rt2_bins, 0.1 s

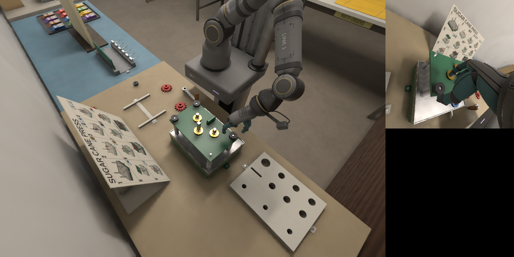R 324 320 201, 1 0 -100, 72 -69 1, 34, tips 11 7 104, 13 73 105, 6 35 58. Base. Camera 654 456 718, -38 -40 -83, -71 70 -1

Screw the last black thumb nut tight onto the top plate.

0 135 116 136 128 128 127 138 129 129 128 128 128 128 128 128 128 128 128 128
